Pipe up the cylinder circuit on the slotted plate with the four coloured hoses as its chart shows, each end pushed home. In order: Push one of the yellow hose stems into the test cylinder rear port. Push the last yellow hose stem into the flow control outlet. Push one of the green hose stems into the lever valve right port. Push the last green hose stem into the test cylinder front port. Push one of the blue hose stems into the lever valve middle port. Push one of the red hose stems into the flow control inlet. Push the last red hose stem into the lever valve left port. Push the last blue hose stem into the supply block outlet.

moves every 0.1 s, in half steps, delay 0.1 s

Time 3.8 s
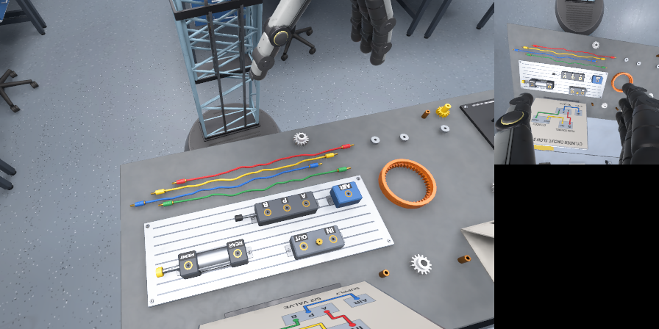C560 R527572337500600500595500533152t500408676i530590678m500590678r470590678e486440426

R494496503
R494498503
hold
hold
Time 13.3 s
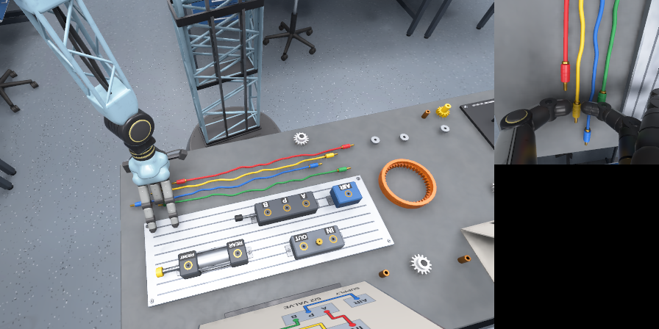C560 R433695340503599485522485404012t500481658i530625657m500516660r470625657e425512368

Rt500504500m500495500
Rt500499500m500499500
Rt500505496i500498502m500489494r500498502
Rt500513491i500495505m500479485r500495505
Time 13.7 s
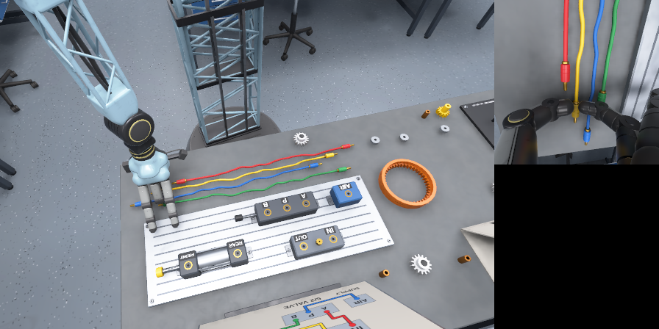C560 R433694340503599485522485404006t500483659i530625657m500513661r470625657e425512368

Rt500518488i500492507m500472479r500492507
Ri500492507r500492507
Rt500519488i500492506m500471479r500492506
Ri500492506r500492506
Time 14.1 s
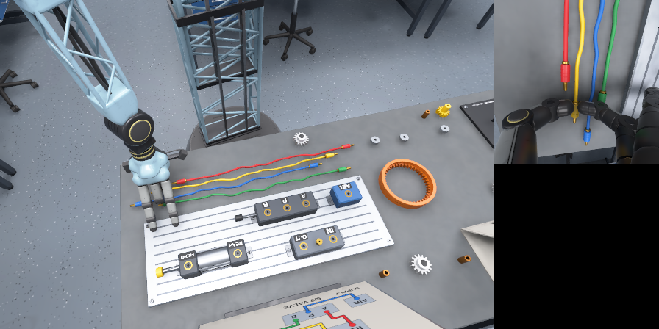C560 R433695340503599485522485404004t500484658i530618663m500511660r470618663e425512368

Ri500493505r500493505
Ri500493505r500493505
R506486499502500500500
R512462498i500498501r500498501
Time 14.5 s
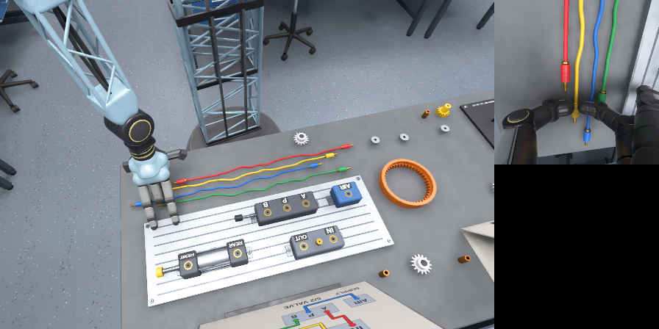C560 R433694340503599485522485404004t500484658i530610669m500511660r470610669e425512368

R524438499502504491500
R536422507505508483500
R551432523507510474500i500497501r500498501
R569466540508512468500i500495503r500496502
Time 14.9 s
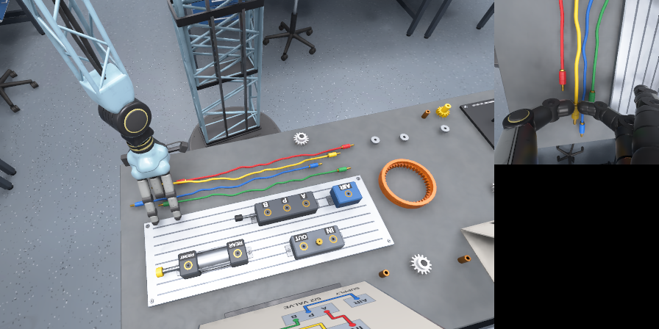C560 R438683340509599487519486403004t500484658i530607671m500511660r470607671e426501372

R582490535510514466500
R590494511507514464500i500495503m500471478r500495502
R590484482505514464500i500497501r500495502
R582470462503516463500r500495502
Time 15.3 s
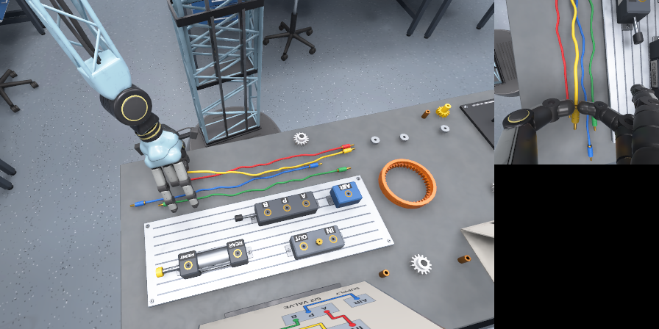C560 R455677346530595491506488401004t500485658i530602673m500511660r470602673e414501380

R573458447503516463500i500498500r500494502
R565454438501516463500i500496501
R562454433499516464500i500495502e450544524
R558456430497516464500
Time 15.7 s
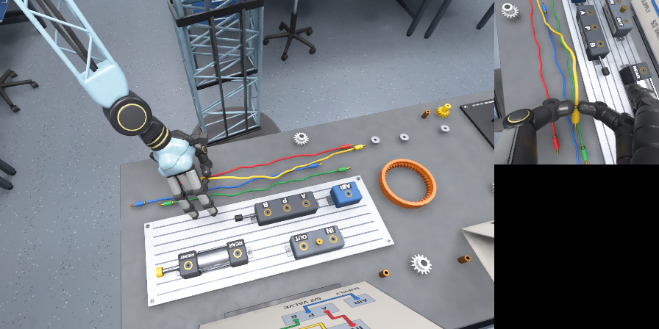C560 R472669335551585488492491401004t500485658i530598675m500511660r470595676e404507385

R555462426497516462500
R549468419495516462500
R544476414495516464500
R540486411493518465500
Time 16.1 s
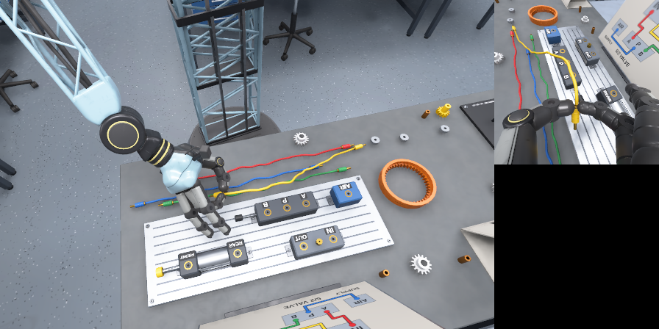C560 R484661319569570481480493402004t500485658i530594676m500511660r470594676e396519388

R533504408491518465500e466620503
R522522406491518465500e486622489
R516534413492516471500e500612482
R507540431494512479500e505598485
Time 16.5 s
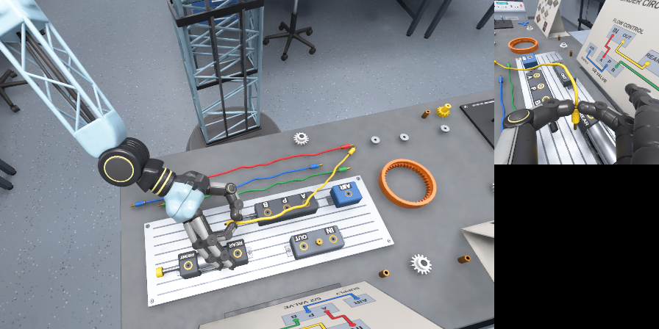C560 R492661297582548468466496406004t500485658i530594676m500511660r470594676e392546384

R500532457493508487500
R498516480
hold
R500500500500502500500
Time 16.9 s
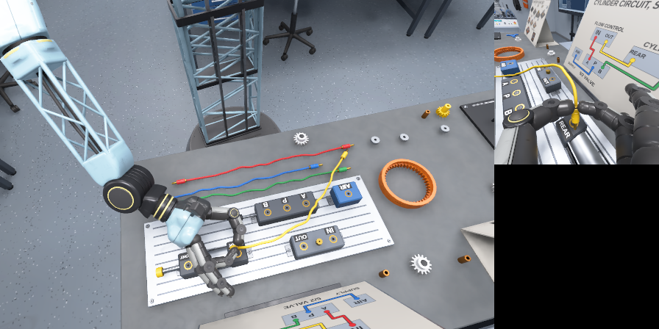C560 R492666289584541464462496408004t500485658i530594676m500511660r470594676e392555383

hold
hold
R504500499
R508502500
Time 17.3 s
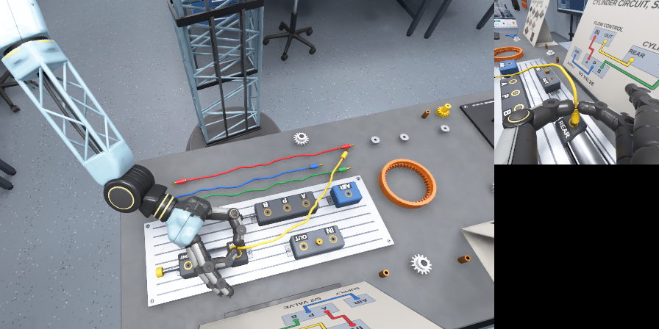C560 R492666289583541463461496408004t500485658i530594676m500511660r470594676e392555383

R510504498
R510504498
R512504498
R512504500
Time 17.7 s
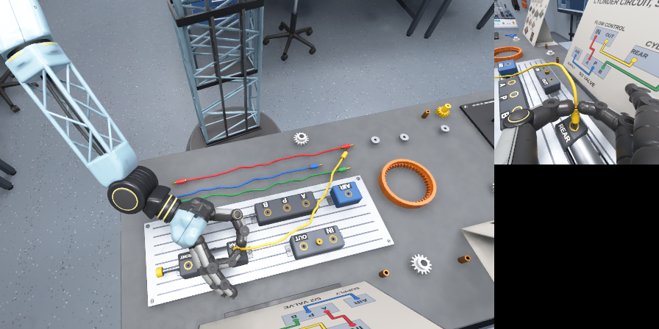C560 R494667289583541463461496408004t500485658i530594676m500511660r470594676e393556382

R510504498
R508506498
R506508499
R504508499
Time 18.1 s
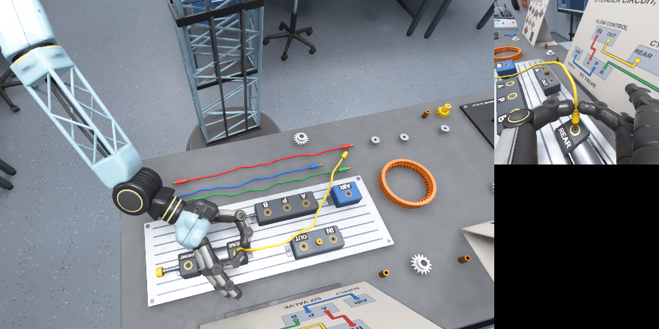C560 R496668288584541463461496408004t500485658i530594676m500511660r470594676e394557382

R502508498
R502508498m500470477
R502508500
R504508499
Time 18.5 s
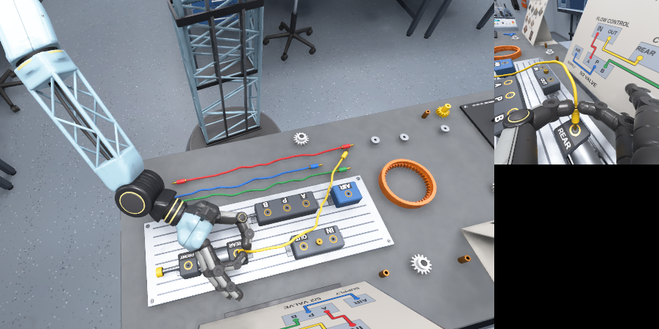C560 R496670288584541463461496408004t500485658i530594676m500511660r470594676e394559381

R504510499
R504510499
R502508500
R502508500
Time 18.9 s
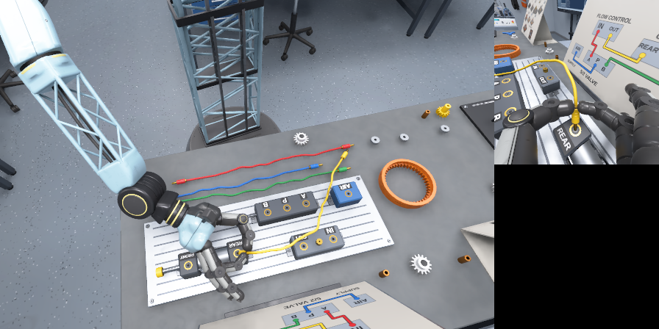C560 R497672288583541463461496408003t500485658i530594676m500511660r470594676e395561381

R504508499
R500500500
R498498500
hold
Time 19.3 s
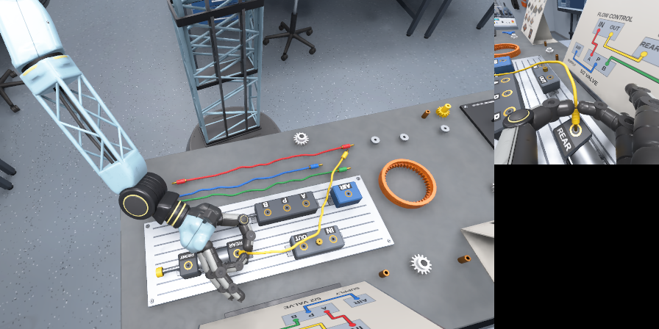C560 R497672288583541463461496408003t500485658i530594676m500511660r470594676e395562381

hold
hold
hold
hold
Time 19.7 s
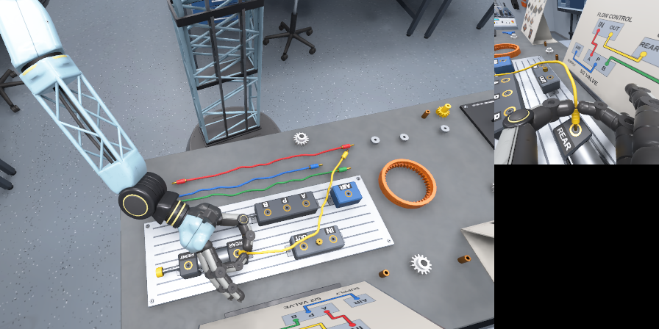C560 R497672288583541463461496408003t500485658i530594676m500511660r470594676e395561381

R502502500
R502506500
R498506500
R490502502
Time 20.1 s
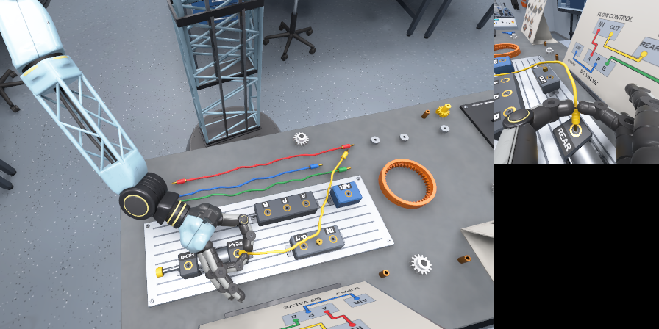C560 R497673288583541463461496408004t500485658i530594676m500511660r470594676e395562381

R485502505
R483502505
R481504506
R480506504
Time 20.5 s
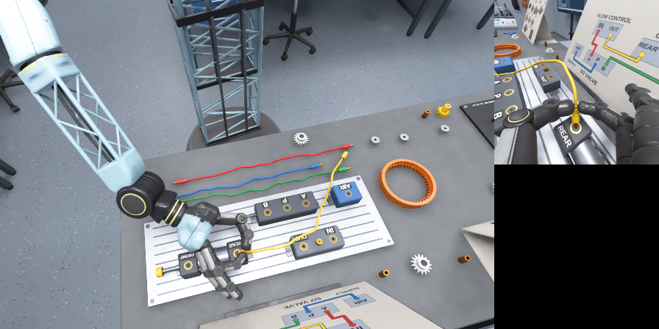C560 R496672288584541463462496408004t500484658i530594676m500511660r470594676e395561381

R479508506
R477508507
R475508507
R475508507
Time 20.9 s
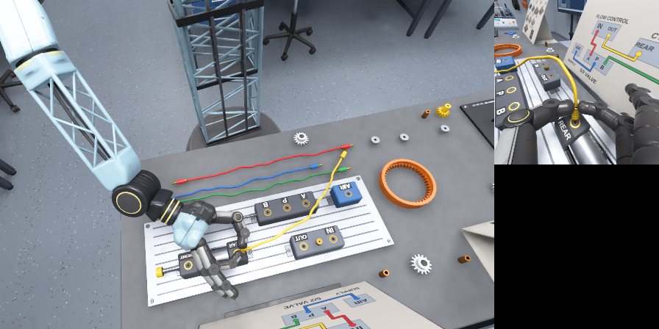C560 R493671289584541463462496408004t500484658i530594676m500512661r470594676e394560382

R480506504
R486506503
hold
hold
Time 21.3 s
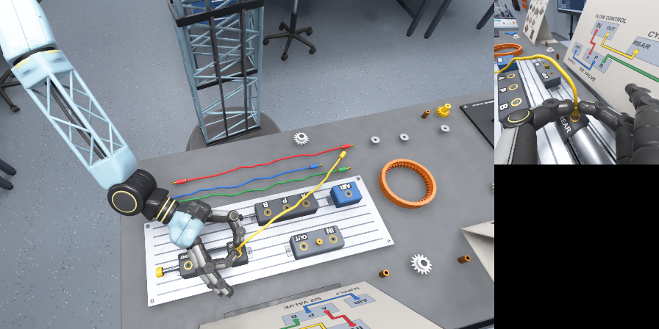C560 R491672290584540463461496408004t500484658i530594676m500512661r470594676e392560383

hold
hold
hold
hold
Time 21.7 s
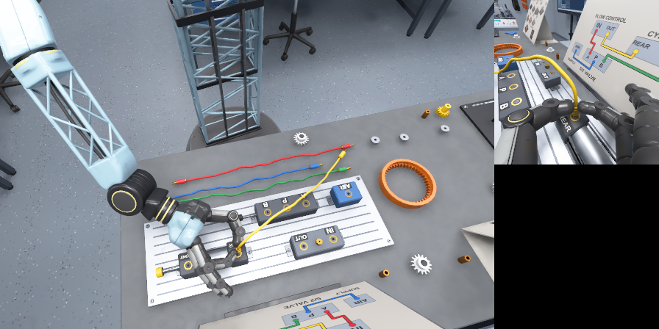C560 R491672290584540463461496408004t500484658i530594676m500512661r470594676e392560384

hold
hold
hold
hold
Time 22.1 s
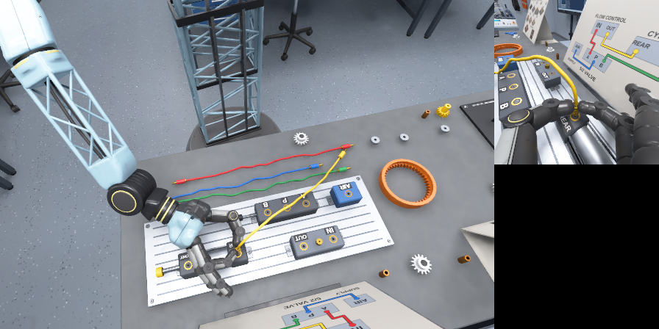C560 R491672290584540463461496408004t500484658i530594676m500512661r470594676e392560384

hold
R494510501
R494514499
R492516500
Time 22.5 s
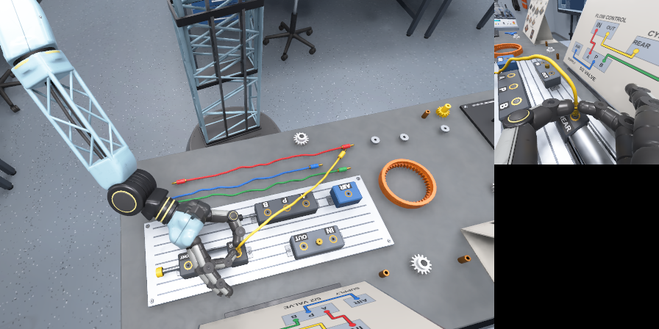C560 R491673290584540463461496408004t500484659i530594676m500512661r470594676e392561383

R492514502
R492516502
R492518500
R492518500
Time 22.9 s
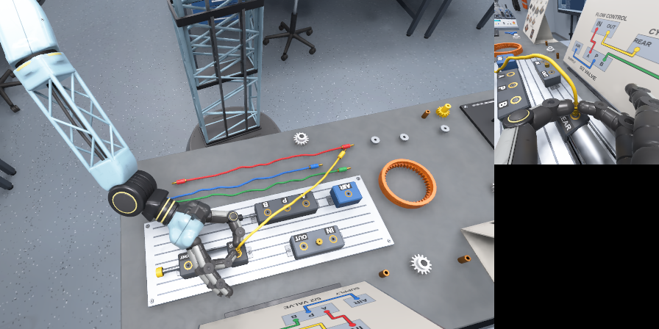C560 R491673290584540463462496408005t500484659i530594676m500512661r470594676e392562383

R492518500
R492516500
R492514502
R492514502
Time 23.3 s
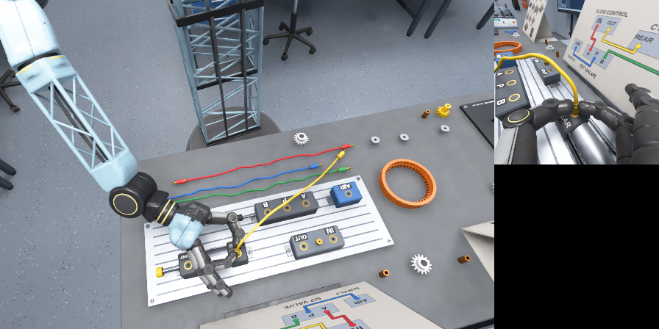C560 R491675290584540463462496408005t500484659i530594676m500512661r470594676e393563383

R492516502
R492518502
R492520502
R492522502
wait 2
R496500499500500500500
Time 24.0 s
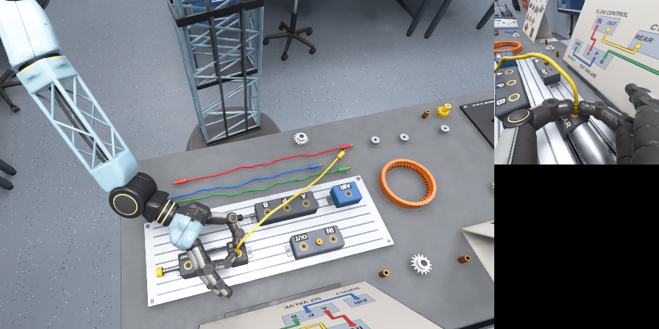C560 R491675290584540463462496408005t500484659i530594676m500512661r470594676e393563383

R492500502500500502500t500515490m500476484
R492500502t500505497m500491495
Rt500500499m500499500
Rt500499500m500501500
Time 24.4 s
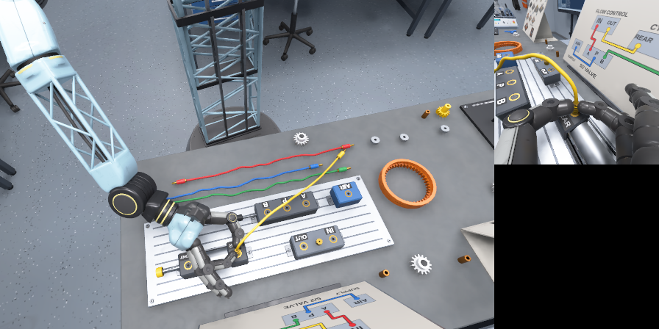C560 R490675290584540463462496408005t500483659i530594676m500512661r470594676e393563383

hold
Rt500499500m500502500
Rt500497499i500504498m500504499r500504498
Rt500493499i500513494m500507499r500512494
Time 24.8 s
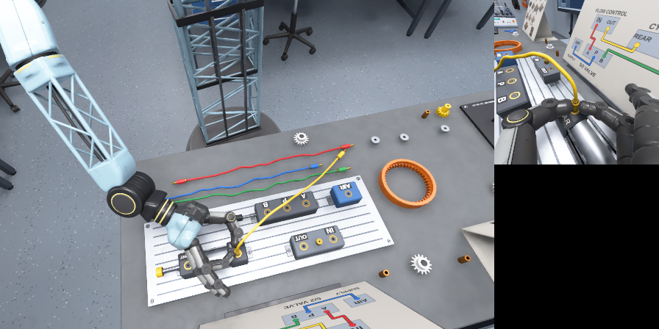C560 R489675290584541463462496408008t500482659i530594676m500513661r470594676e392562384

Rt500494499i500517491m500507499r500516491
Rt500497500i500516490r500520488
Ri500515489
Rt500501500i500513490r500510494
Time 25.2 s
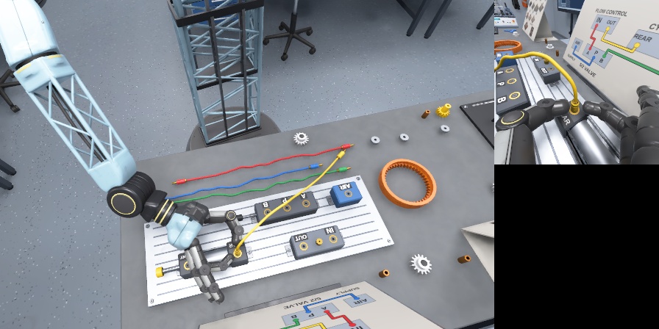C560 R489675290584541463462496408020t500476658i530612667m500520660r470613665e392562383

Ri500510493r500508494
Ri500506495r500506495
hold
Rr500505496
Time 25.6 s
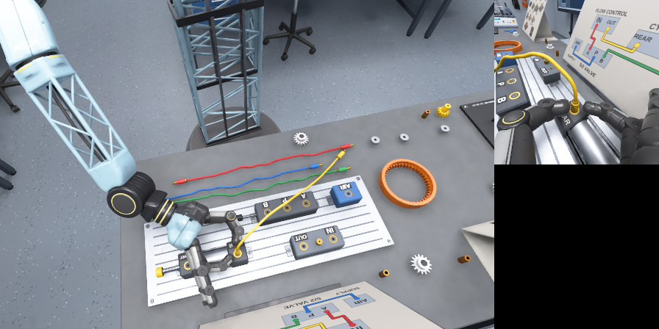C560 R489675290584541463462496408020t500477658i530624658m500521660r470621660e392562383

hold
Rr500503497
hold
hold
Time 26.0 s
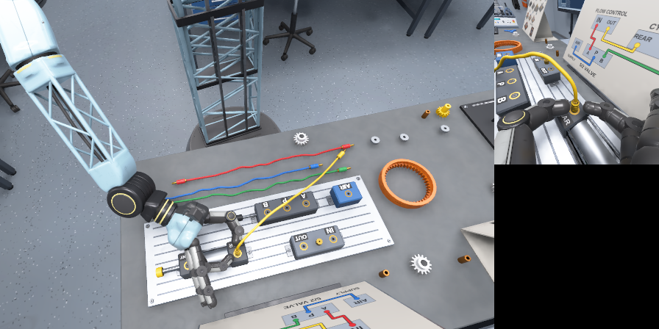C560 R489675290584541463462496408020t500477658i530624657m500521660r470625657e392562383

R504500499500502498500
R508502498
R508502498
R507502497
hold
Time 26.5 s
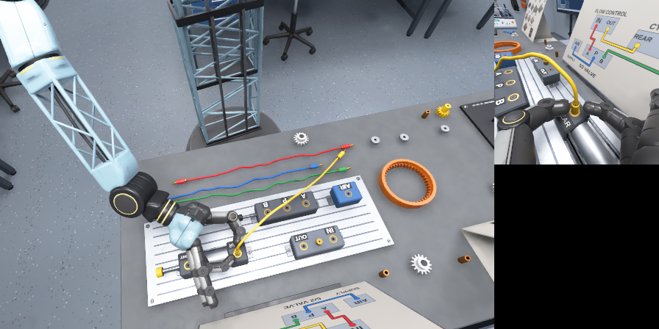C560 R491675290584540463461496408020t500477658i530624657m500521660r470625657e392564384

hold
Rt500502500m500498500
Rt500505500m500495500
R502500500m500495500
Rt500504500m500495500
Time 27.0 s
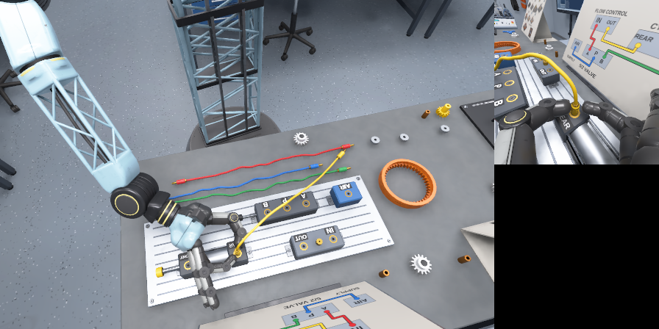C560 R491676289584540463461496408015t500480658i530624657m500518660r470625657e393564383

Rt500499500m500495500
Rm500495500
Rt500503498i500499501m500495497r500499501
Rt500511494i500495505m500485490r500494505
Rt500518489i500493506m500476482r500493506
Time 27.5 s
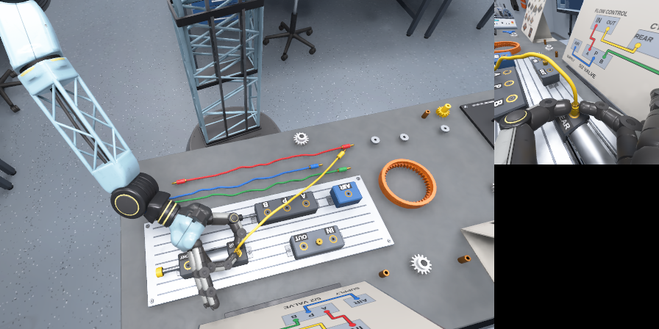C560 R491676289584540463461496408009t500481658i530624657m500513660r470624657e393564383

Rt500519488i500493506m500474481r500492506
Rt500519489i500492506m500473482r500492506
Ri500492506m500473482r500492506
Ri500492506r500492505
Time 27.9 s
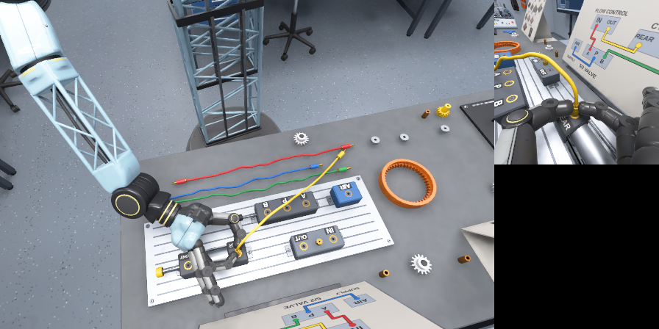C560 R491676289584540463461496408005t500483657i530614666m500512659r470613666e393564383

Ri500492505r500492505
Ri500492505m500472481r500492505
Ri500494504r500492505
Ri500493504r500492505
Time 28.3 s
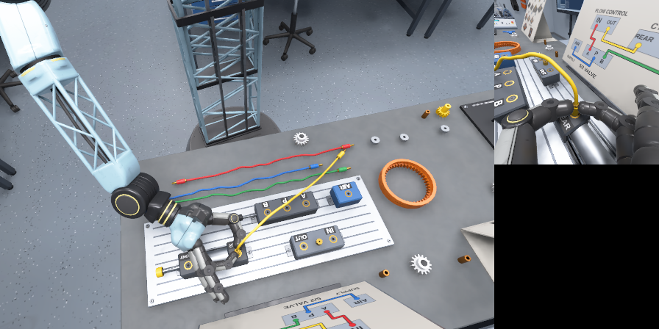C560 R491676289584540463461496408005t500483657i530606671m500512659r470605671e393564383

Ri500496502r500493504
hold
Ri500498501
hold
Ri500497501
